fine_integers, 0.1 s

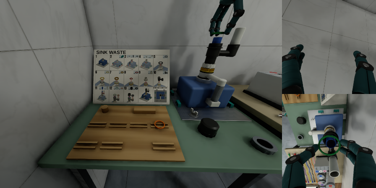R 450 -550 327, 0 -1 -100, 88 -48 0, 54, tips 0 -36 145, 12 36 147, -12 35 147. L 357 34 901, 91 40 -10, 0 -23 -97, 126, tips 0 75 145, 12 -74 147, -12 -74 147. Base. Head -27 29. Camera 186 -42 284, 78 -40 -48, -46 -89 0
44976,-55034,32713,26934,16039,-58,5444,0,-3580,14532,1152,3613,14675,-1151,3536,14690,35687,3420,90149,-15752,8134,-10170,12610,0,7514,14544,1151,-7409,14653,-1152,-7409,14653,0,0,0,-4742,4983

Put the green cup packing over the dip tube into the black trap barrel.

45069,-55071,32213,26977,16065,59,3948,0,-3285,14526,1151,3435,14656,-1151,3187,14651,35695,3410,90141,-15752,8135,-10169,12610,0,7515,14544,1151,-7409,14653,-1152,-7409,14653,-18,-8,1,-4737,4981
